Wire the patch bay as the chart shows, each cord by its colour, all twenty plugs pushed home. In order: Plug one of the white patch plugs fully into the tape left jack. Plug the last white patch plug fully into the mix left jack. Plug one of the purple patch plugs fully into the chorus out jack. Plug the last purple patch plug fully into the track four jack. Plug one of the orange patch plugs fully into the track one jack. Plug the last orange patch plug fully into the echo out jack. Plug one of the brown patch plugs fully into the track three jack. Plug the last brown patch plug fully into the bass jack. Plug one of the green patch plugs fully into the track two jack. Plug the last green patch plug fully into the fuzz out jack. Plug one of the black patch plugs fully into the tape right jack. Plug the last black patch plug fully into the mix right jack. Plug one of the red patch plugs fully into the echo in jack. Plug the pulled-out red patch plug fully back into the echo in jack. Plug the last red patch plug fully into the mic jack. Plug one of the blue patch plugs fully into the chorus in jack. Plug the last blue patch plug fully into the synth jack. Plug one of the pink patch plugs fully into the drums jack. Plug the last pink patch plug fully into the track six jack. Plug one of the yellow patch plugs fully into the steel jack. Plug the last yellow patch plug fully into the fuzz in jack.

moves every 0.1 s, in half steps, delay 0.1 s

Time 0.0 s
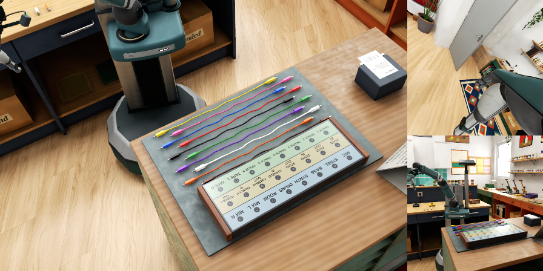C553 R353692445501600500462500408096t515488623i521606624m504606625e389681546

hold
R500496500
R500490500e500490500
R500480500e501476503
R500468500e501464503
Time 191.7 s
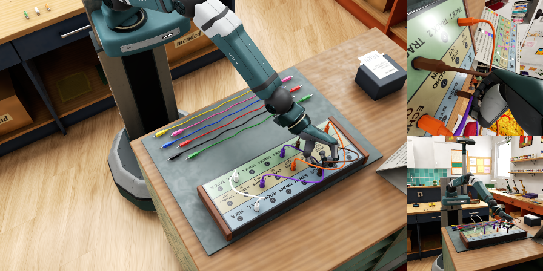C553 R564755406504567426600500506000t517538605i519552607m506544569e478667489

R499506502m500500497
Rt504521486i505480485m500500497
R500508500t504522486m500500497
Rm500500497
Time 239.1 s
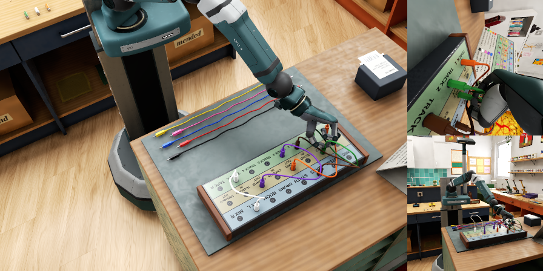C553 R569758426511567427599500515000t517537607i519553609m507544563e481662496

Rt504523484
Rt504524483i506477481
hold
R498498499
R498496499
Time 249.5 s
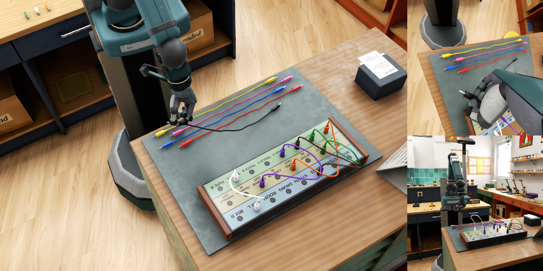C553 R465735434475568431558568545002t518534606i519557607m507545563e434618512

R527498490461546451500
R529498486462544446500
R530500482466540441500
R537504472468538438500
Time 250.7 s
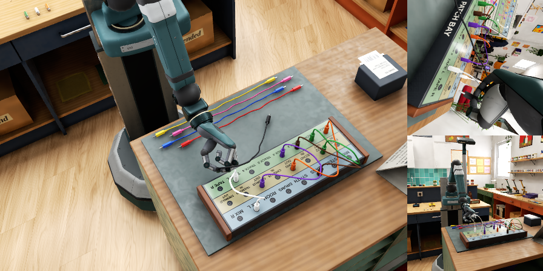C553 R491748397483552416597495477002t518534606i519557607m507545563e450642484

R500556476t501511495i502490495
R500534490
R501514496500500500500
hold
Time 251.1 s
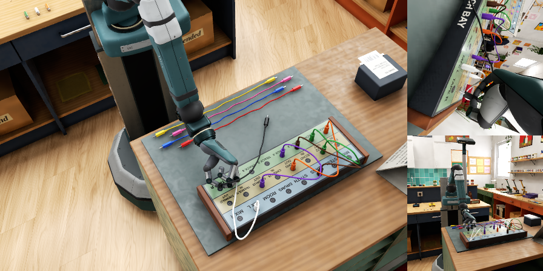C553 R491755394482551416597494476002t518534606i519556607m507545563e452648480

hold
hold
hold
hold
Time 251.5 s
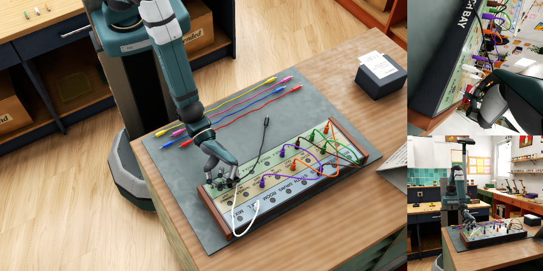C553 R491755394482551416597495476002t518534606i519556607m507545563e452648480

hold
R498506499
R498512499
R498514499
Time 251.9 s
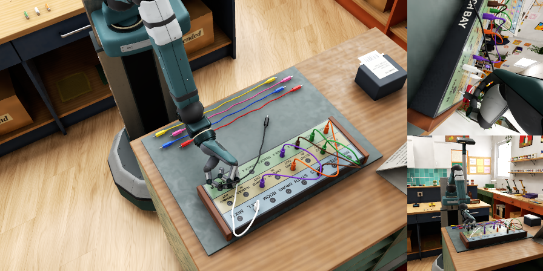C553 R491756394482551416597495476002t518534606i519556607m507545563e452649479

R500512500
R499508502
R499506502
R499506502
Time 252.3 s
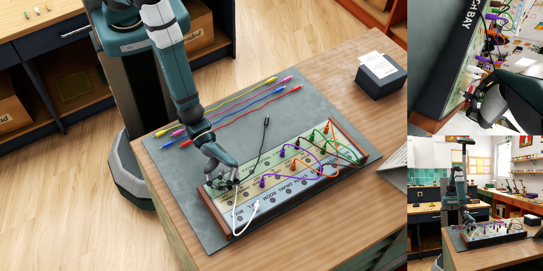C553 R491758394482552416597494476002t517534606i519556607m507545563e453650478

hold
hold
hold
R498502503504500501500
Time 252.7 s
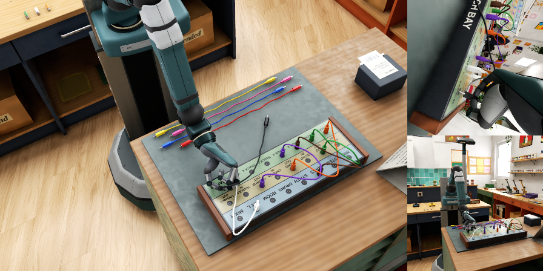C553 R491758394482552417597494476002t517534606i519557607m507545563e453651478

R498504506510502500500
R497504508511504498500
R497504510511504498500
R496504512514504498500
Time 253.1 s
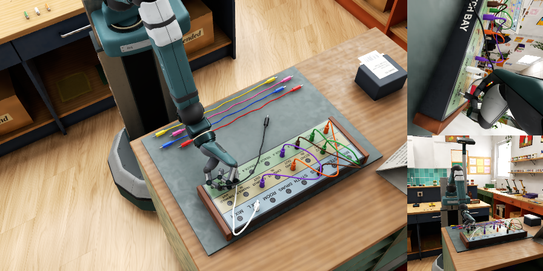C553 R491758395481558421596494473001t516534606i519557608m507545563e452649479

R497506515514504498500
R498508516512504496500
R500508514511504498500
R501512513
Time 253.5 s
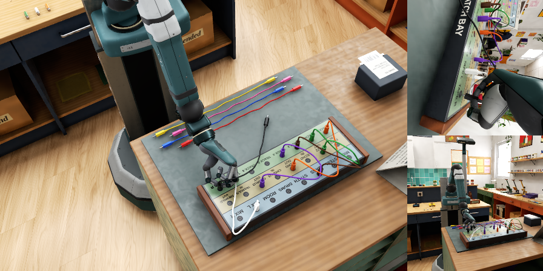C553 R490759397481566427595494469001t515534606i519557608m507545563e451647481

R501512513504500501500
R500512507
R499512502
hold
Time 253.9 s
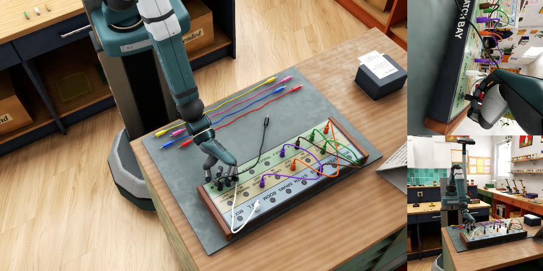C553 R490760398480567429595495469002t515534607i518557608m507545563e451647480

hold
R500504503t503511494i502489494
R500500503t503508496i501493496m500499503
R500498503t502502499i500500498m500499506
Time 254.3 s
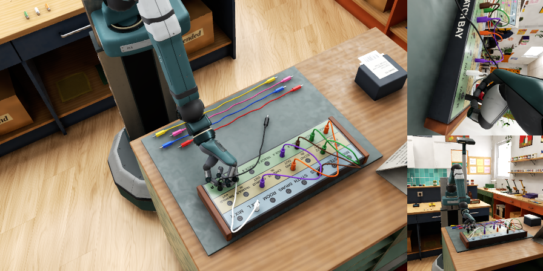C553 R490760398480567429595495469002t515534607i518557608m507545563e451647481

R499494502t502497500i499505500m500498508
R498486499500496507500t502496500i499506500
R500480497502494511500i499506500m500500502
R501480498501496508500m500500502
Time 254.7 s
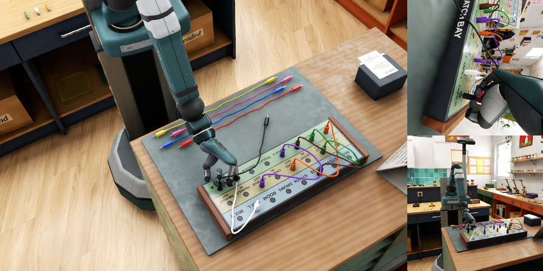C553 R490758398479567429596499471007t518531607i518563608m507543571e451645482

R502484497m499501504
R501494498i500499500
hold
Rt500501500
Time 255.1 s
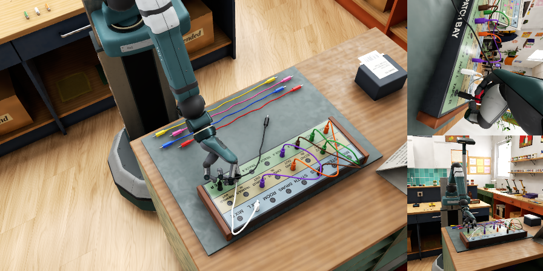C553 R490756398478567429596500471007t518531607i518564608m506544574e450643483

hold
hold
hold
hold
Rm501500501
hold
hold
hold
hold
hold
hold
Rm499501500
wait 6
Rm500499500
hold
hold
hold
Rt500505500i501495500
hold
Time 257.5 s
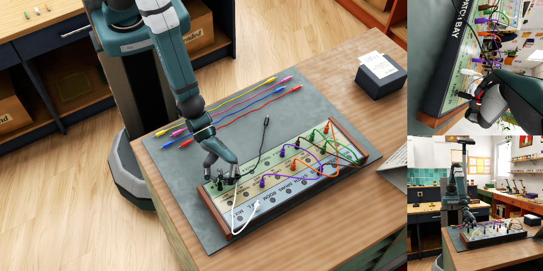C553 R490756398478567429596500471006t518532607i518563608m506543574e450643483

hold
Ri500495500
Ri500495500
Rt500501500i500495500
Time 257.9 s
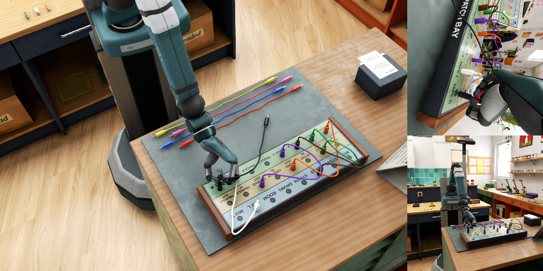C553 R490756398478567429596500471000t518537607i519556608m506543574e450643483

Rt500496500i501495500
Rt500504497i501495497m500501499
Rt502514491i503487491m500500497
Rt503523486i504482485m500500497
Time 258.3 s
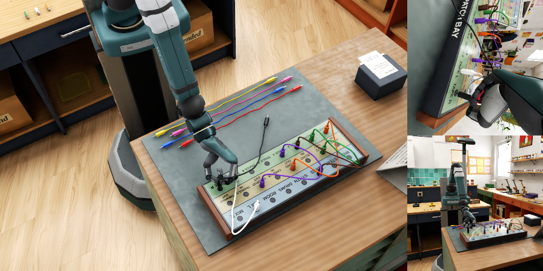C553 R490756398478567429596500471000t518536606i519553608m506543573e450644483

Rt503523485i505480484m500500497
Rm500500497
R500502500t503523484i505479483m500500497
R499504502m500500497
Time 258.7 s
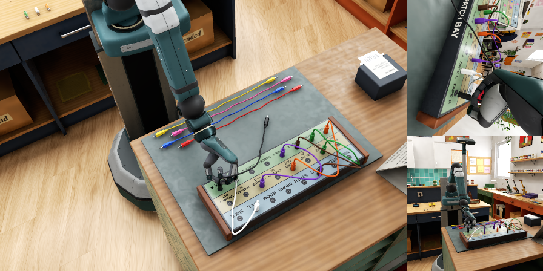C553 R490756398479567429596500471000t518537606i519553608m506543570e450644483

R499506502i505478483m500500497
R497508500
Rt504524483m500500497
R498508499
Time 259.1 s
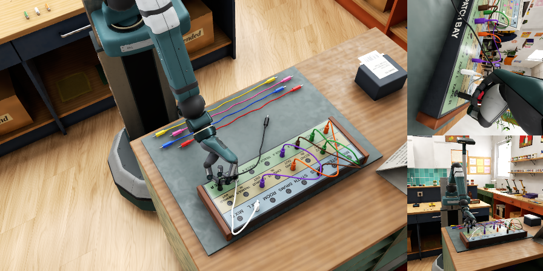C553 R491756398479567429596500471000t517537607i519553609m506543566e450644483

hold
Ri506477482m500501498
hold
R497508500
R497508505
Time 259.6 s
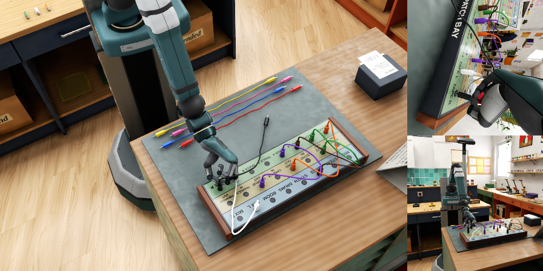C553 R491756398479567429596500471000t517538607i519554609m506544563e450644483

R498510506
R498512506
R498514503
R496518502
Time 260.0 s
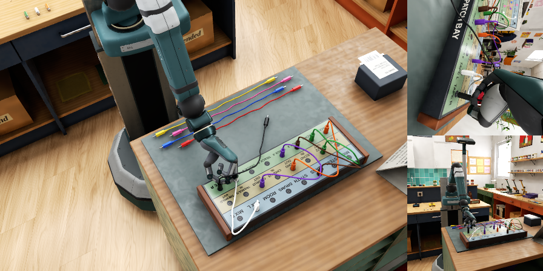C553 R491756398479567428596499471000t517538607i519554609m506544563e451644483

R496520499
R494522501
R494524501
R494526501
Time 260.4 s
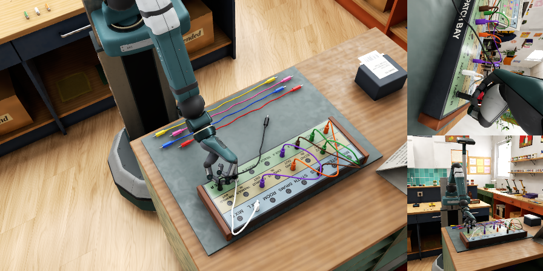C553 R490757398479567428596499471000t517538607i519554609m506544563e451645482

R496522499
hold
R496520499
R497508500
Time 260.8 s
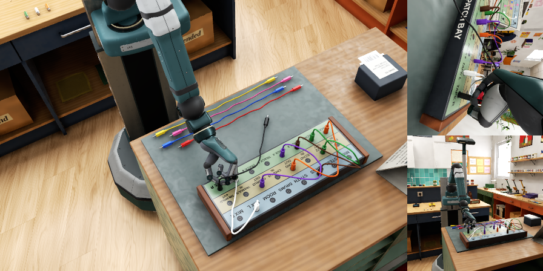C553 R490757398479567428596499471000t517538607i519554609m506544563e451645482

R499500502
hold
R497500500
hold
hold
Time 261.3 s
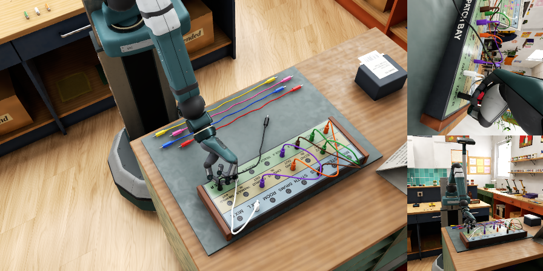C553 R490757399479567429596500471000t517538607i519554609m506544563e451644482

hold
Rt502515490i503487489m500500502
Rt501500498i500503496m500499507
Rt501491500i499512498
R500498500t500488501i498513499m500500508
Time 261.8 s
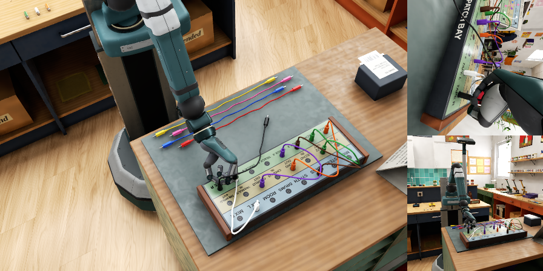C553 R490757399479567429596500471000t518537606i519557606m506543568e451644482

Ri498512501
Rt499496500m500499503
Rt500500499i500501500m500500502
Ri500498500
hold
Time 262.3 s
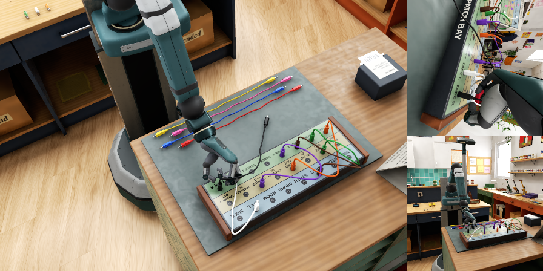C553 R490757399479567429596500471013t517528606i517567607m506543574e451644482

R500500500500500500500m500500501
R500496503i500499500
R501490508
R504480515500498500500
R507466522500496500500
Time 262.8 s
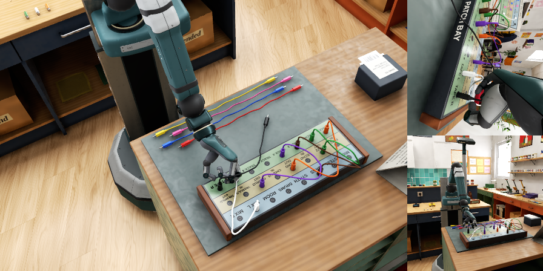C553 R491755400479567429596500472012t517528606i517566607m506543574e450642484

R508446527500496500500
R503436534500496500500
R488446545
R470460560503500500500
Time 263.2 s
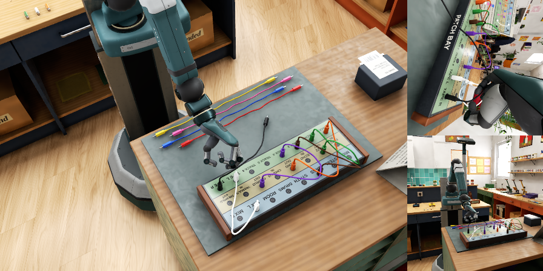C553 R490743409481567428597500475012t517528606i517566607m506543574e447633493

R457464578504502498500
R459460593507502497500
R485462607515502493500
R521472608525502486500
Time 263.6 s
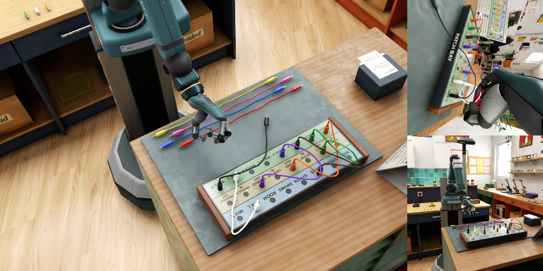C553 R485736427483571432597498474012t517528606i517566607m506543574e440621507

R565486595534502483500
R596498583540504482500
R615508574543506484500
R620514573542506486500
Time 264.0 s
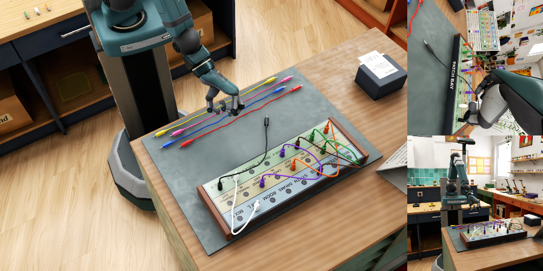C553 R501735445491588453595494470012t517528606i517566607m506543574e442619515

R621522571541508490500
R616540568540512492500
R602568560533512494500
R577592547527512497500
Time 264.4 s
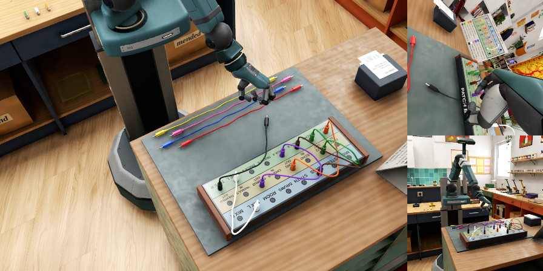C553 R526746460493598481592499461012t517528606i517566607m506543574e455625513

R544600528517508497500
R518594513507506497500
R505574506
R502552504501502498500
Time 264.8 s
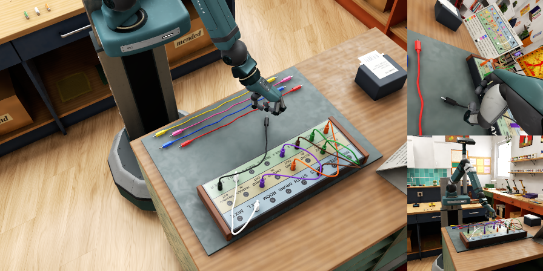C553 R529764463494599487590500457012t517528606i517566607m506543574e467636506

R502526501
R500508500500500500500
hold
hold
R503524507t500499500i500501500
